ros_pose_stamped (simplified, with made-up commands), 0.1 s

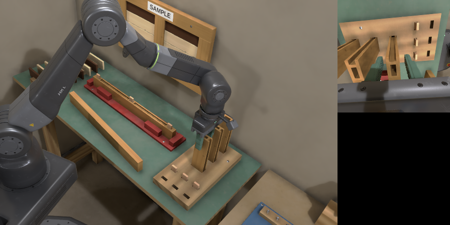R 372 -497 159, 0 0 -100, -95 32 0, 44. Base. Camera -413 -644 973, 70 25 -66, 40 -91 8
pose: {position: {x: 0.3717, y: -0.4973, z: 0.1592}, orientation: {x: -0.581, y: 0.814, z: 0.002, w: 0.001}}
gripper: {position: 0.0438}
base: {forward: 0.0000, left: 0.0000, turn_left: 0.000}

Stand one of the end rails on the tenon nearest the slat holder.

pose: {position: {x: 0.3714, y: -0.4967, z: 0.1520}, orientation: {x: -0.581, y: 0.814, z: 0.002, w: 0.001}}
gripper: {position: 0.0038}
base: {forward: -0.0002, left: -0.0001, turn_left: 0.000}
